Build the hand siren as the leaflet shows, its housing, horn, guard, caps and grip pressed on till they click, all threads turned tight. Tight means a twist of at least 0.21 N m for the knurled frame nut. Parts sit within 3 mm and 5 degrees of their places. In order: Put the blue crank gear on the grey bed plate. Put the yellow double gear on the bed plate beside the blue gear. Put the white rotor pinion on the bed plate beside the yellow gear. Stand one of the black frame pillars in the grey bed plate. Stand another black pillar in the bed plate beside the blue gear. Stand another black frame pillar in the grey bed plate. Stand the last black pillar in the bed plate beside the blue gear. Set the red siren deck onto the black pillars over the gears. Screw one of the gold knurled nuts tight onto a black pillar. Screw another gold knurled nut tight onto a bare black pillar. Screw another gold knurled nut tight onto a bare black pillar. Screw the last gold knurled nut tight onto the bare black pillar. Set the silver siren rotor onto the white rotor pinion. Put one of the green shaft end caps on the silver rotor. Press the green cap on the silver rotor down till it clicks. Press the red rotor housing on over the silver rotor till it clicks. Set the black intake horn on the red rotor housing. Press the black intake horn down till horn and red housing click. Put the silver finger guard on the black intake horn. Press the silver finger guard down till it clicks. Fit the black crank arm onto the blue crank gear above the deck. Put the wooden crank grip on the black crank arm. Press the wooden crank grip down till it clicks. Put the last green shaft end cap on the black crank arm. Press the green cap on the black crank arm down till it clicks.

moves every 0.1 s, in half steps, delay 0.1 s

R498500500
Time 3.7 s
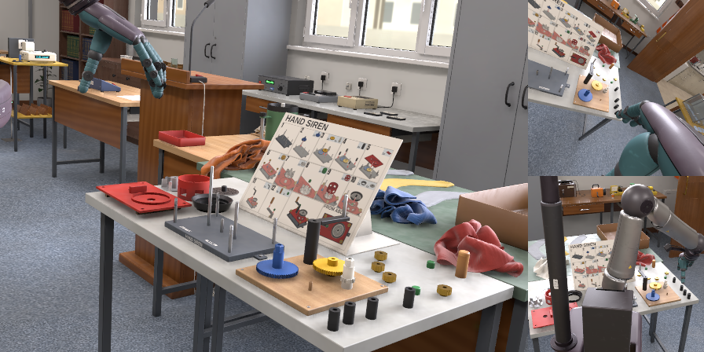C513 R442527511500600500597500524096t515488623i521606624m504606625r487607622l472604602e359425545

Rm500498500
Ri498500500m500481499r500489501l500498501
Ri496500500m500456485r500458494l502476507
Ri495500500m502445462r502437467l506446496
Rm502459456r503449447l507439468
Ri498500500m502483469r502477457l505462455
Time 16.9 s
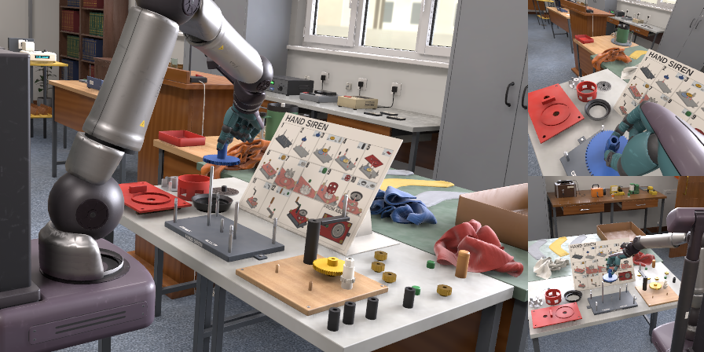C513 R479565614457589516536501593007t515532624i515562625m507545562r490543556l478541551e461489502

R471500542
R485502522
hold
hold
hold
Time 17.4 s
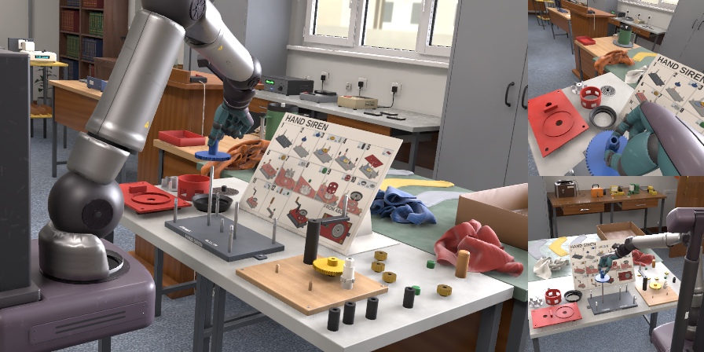C513 R475566620457589516537500593007t515532624i515562625m507545562r490543556l478541551e462490506

hold
hold
R499498496
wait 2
R501502494500506498500
R501508494502510498500
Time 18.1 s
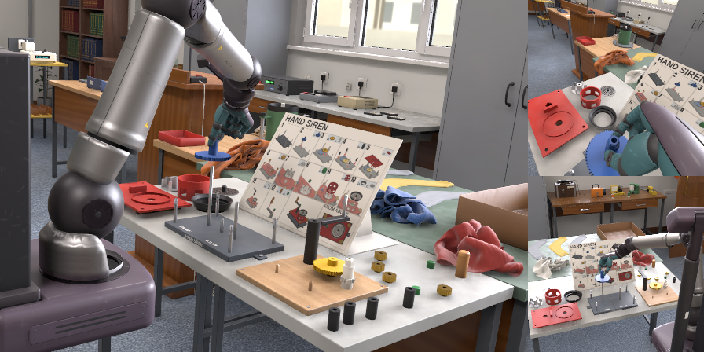C513 R475566620457589517537500593007t515532624i515562625m507545562r490543556l478541551e462490506

R499514492502512500500
R499516492502512500500
R499514494
R499512496
R500510498
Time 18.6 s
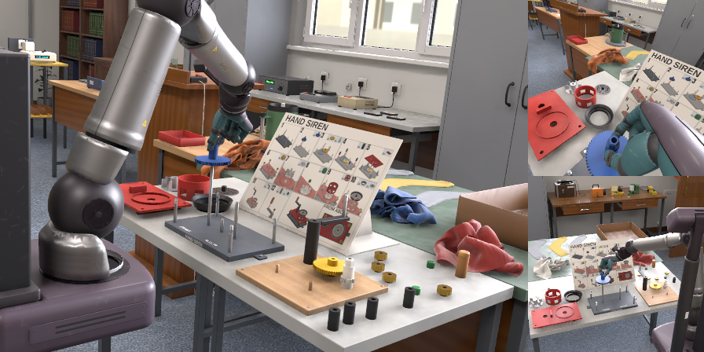C513 R475569619460589520544499590007t515532624i515562625m507545562r490543556l478541551e460489506

R500512498
R499518496
R499526496
R499536496
R500544498
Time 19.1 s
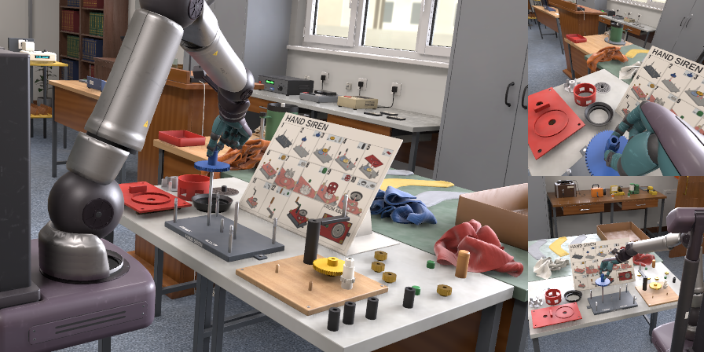C513 R475573619460589520544499590007t515532624i515562625m507545562r490543556l478541551e462490507

R500554498
R499560496
R499564496
R499564496
R499566496
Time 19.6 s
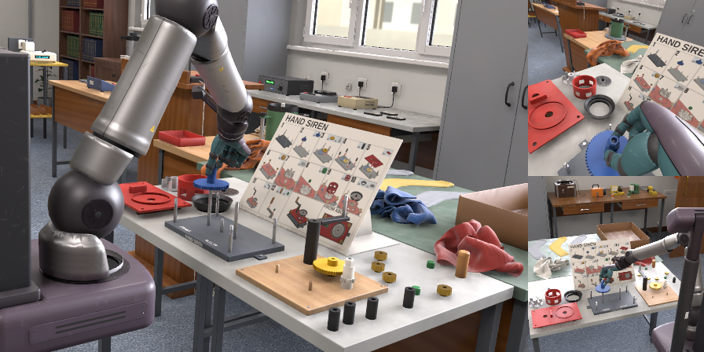C513 R475586619460589520544499590007t515532624i515562625m507545562r490543556l478541551e470494510

R500564498
R500564498t503515496
R499562496
R499554496
R500546498
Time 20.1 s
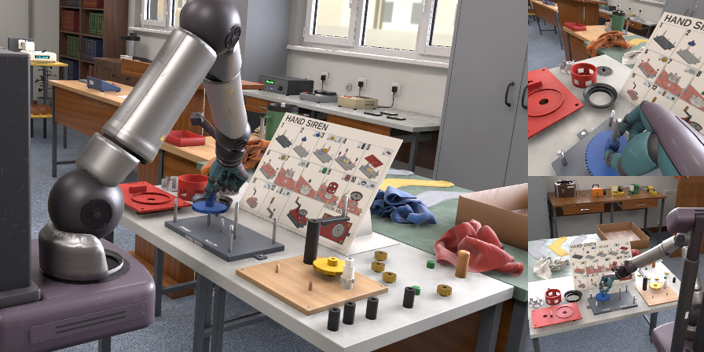C513 R475600619460589520544499590007t516532624i515562625m507545562r490543556l478541551e479501514

R500536498
R500526498
R499514496
hold
hold
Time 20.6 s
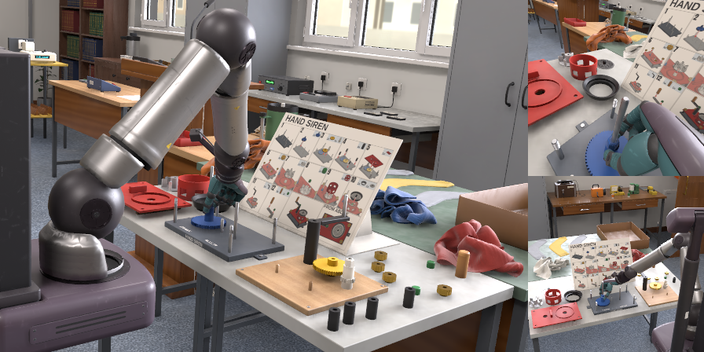C513 R475607619460589520544499590007t516532624i515562625m507545562r490543556l478541551e483504516

hold
R500498498t501508498i501492498
Rt499500500i500499500
Rt500498500i500502500
R501496496t500496500i500504500
R507482489t500490500i500510500m500500502r500499502l500499501
R514468480t500487500i500513500m500497504r500497503l501497503
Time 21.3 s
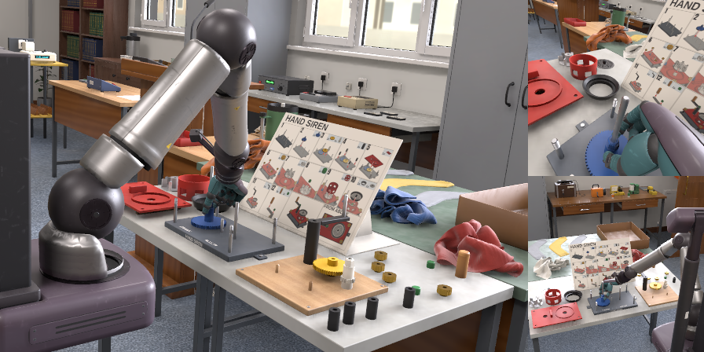C513 R475606619460589520544499590014t516526624i515567626m507545563r490543556l478541551e483504516

R528456464t500490500i500509500m500499508r500499505l501498505
R542452448t500496500m500498508r500499503
R558446432m500500506r500500502
R567442423m500500504r500500502l500500502
R572440418497498494500r500500502
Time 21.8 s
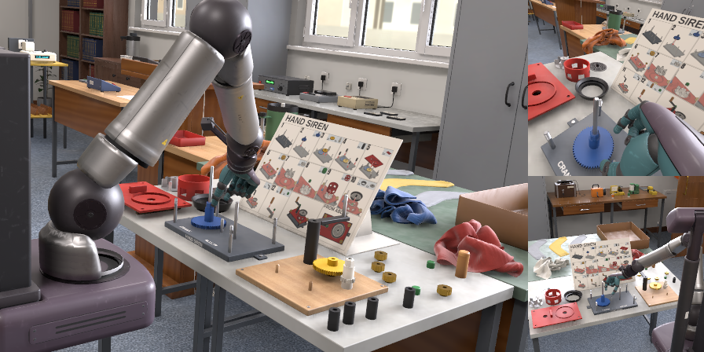C513 R485596608460589521544499590027t515518625i515576626m507543573r490541561l479539556e481498502

R574442416495496491500r500500502l500500502
R578448416494494487500r500500502
R582458413494494487500r500500502l501500502
R586468415494496487500r500500502
R588474414492496487500
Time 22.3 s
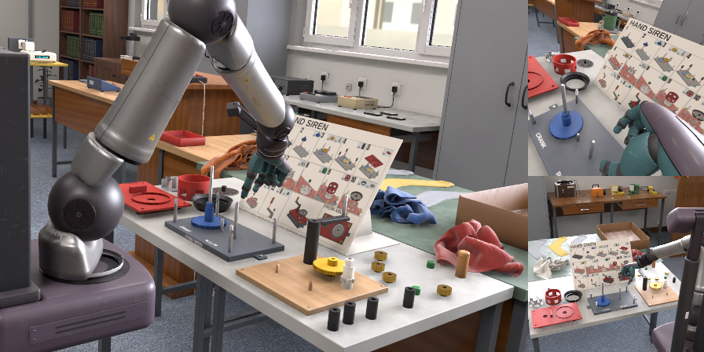C513 R502586589467593516541499591027t515518625i515576626m507543574r490541565l479539559e474493489

R590482416492496487500r500499501
R594488416492496487500
R594496418492496487500
R595500419494496487500
R595508419495496489500
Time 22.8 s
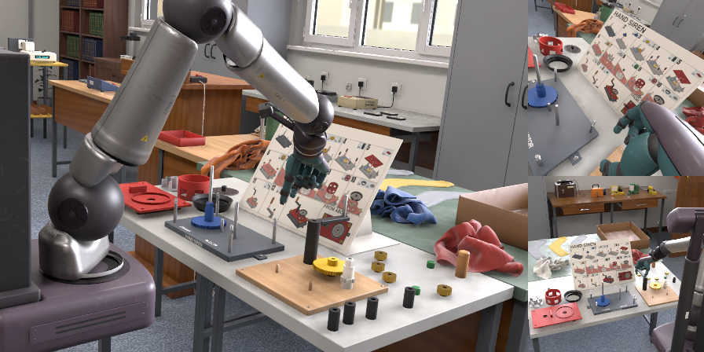C513 R523584571477597510538500592027t515518625i515576626m507543574r490540566l479539559e475494482

R593516420495496491500
R585536427
R573556438
R551572455
R531574472
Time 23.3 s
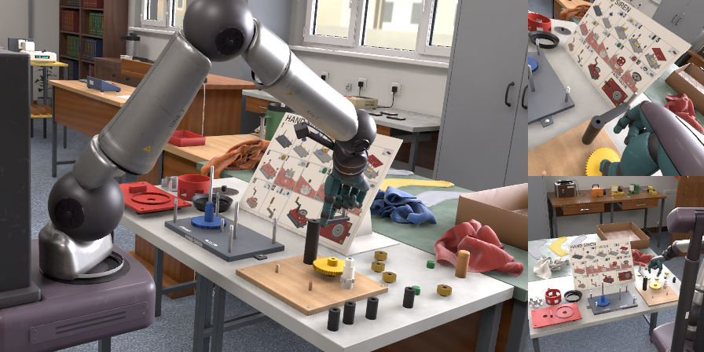C513 R541593557480598508536500593027t515518625i515576626m507543574r490540566l479539559e485501476

R514564486
R503550494
R500530498
hold
hold
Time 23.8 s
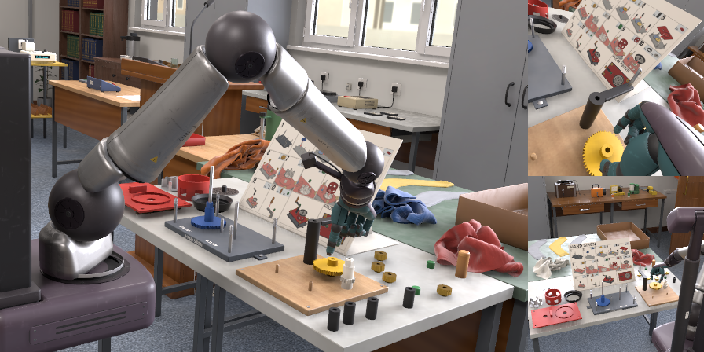C513 R543603555480598507536500593027t515518625i515576626m507543574r490540566l479539559e491505475

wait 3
R498498500
hold
hold
R498510500t500505500i500494500
R498522500
R498532500t500505500i500494500
R498532500t500505500i500494500
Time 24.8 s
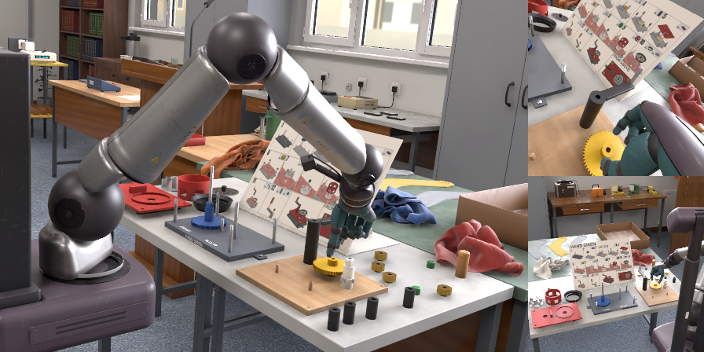C513 R543605555480598507537500593020t516522625i515571626m507543574r490540566l479539559e492507475

R498526498i500494500
R498518498t499505500i500494500
Rt499505500i500494500
Rt499505500i500494500
Rt500505500i501493500
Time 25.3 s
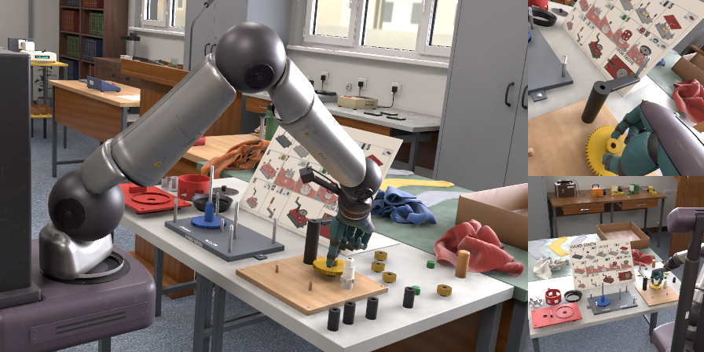C513 R543610555480598507537500593010t515528625i515563626m507543574r490540566l479539559e494509475

Rt500501499i500497499
Rt501507498i501492497m500500499l500500499
Rt502514496i502487495m500500497r500500497l500500498
Rt502518494i503484494l501500497
R498496500t502517495m500500497r500500497
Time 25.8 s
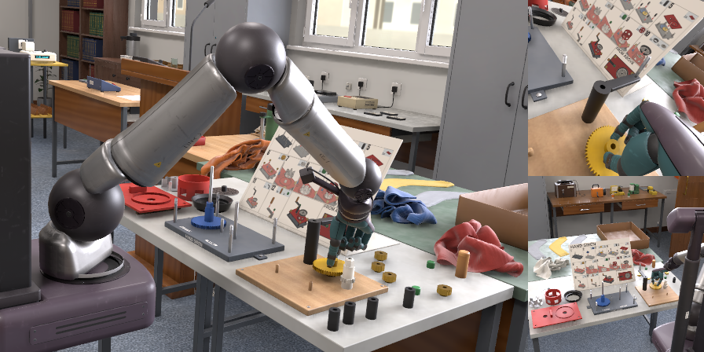C513 R543610555480598507537500593007t515529624i516560625m507543572r490540564l479539558e494509475

R498478500t502517495m500500497r500500497l501501497
R498456500m500500497r500500497
R498430500t502516495m500500497r500500497l500500498
R496412501m500500497r500500497l500500498
R493394505
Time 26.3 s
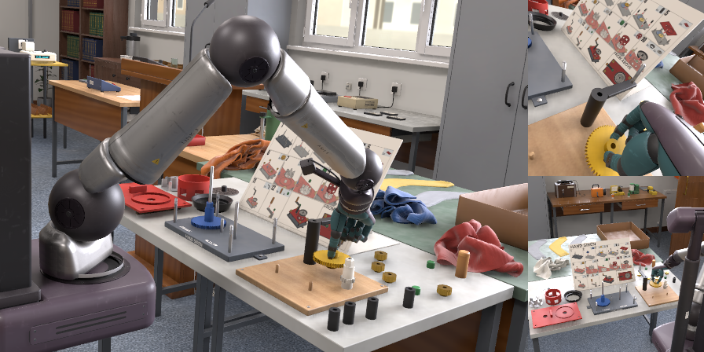C513 R543602555480598507537500593006t515530624i516560625m507543568r490540560l479539554e489504475

R487382510502500500500m500500497r500501498l500501498
R476378519502498500500
R467378524500496500500
R454384536500494500500m500501498r499501499l500501499
R443392545500492500500
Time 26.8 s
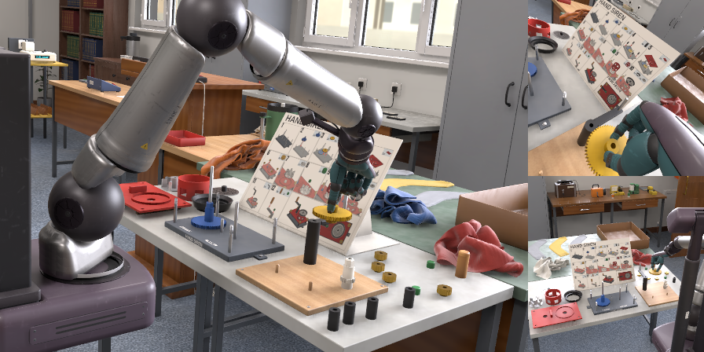C513 R539577559481598508535500594006t515530624i516560625m507544564r490541557l479540552e475494478

R432406555500492500500
R425416560500492500500r500502499l500501499
R418426567500494500500
R414434569500494500500
R411442574500494502500
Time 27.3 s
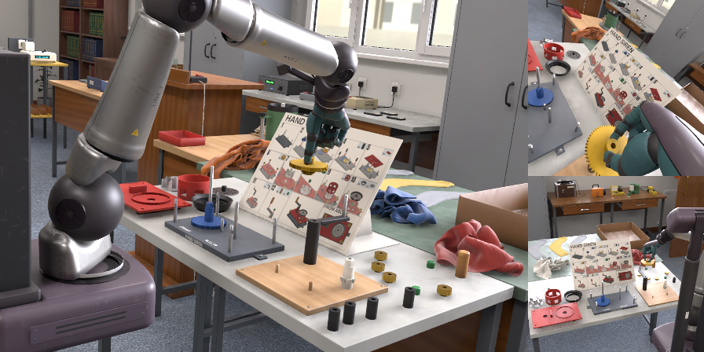C513 R524558571481598506530500595007t515530624i516560625m507545563r490543556l478542551e463488484

R409450576500494502500
R409458580500494500500
R408466582500494500500
R406476584502492500500
R408490582502492500500
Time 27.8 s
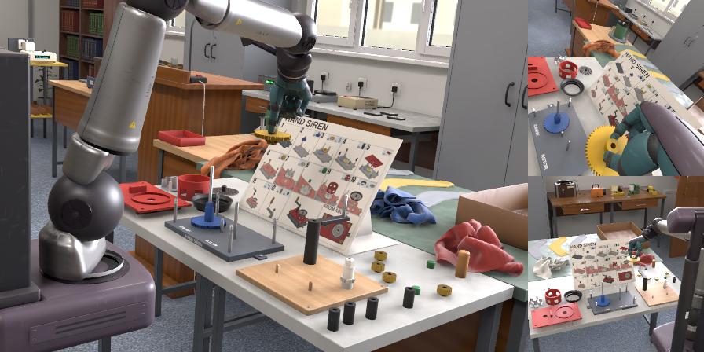C513 R504548589480598505526500597007t515530624i516560625m507545563r490543556l478542551e458487489

R413518578502492500500
R422548570
R437582556500496500500
R453604542500496500500
R469616526
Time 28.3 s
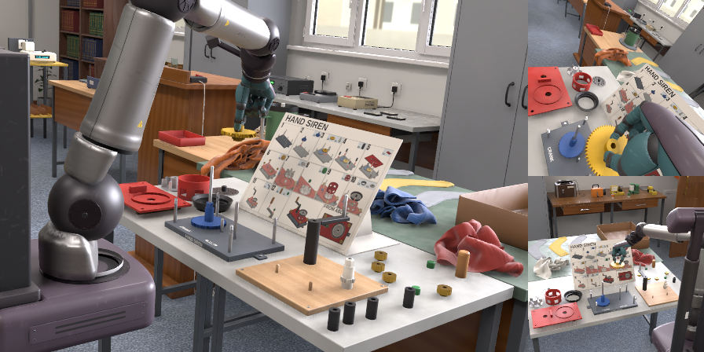C513 R487557605480598504521500598007t515530624i516560625m507545563r490543556l478542551e462488496

R478622517
R485620510
R491618505t503516495
R494606501
R498592498
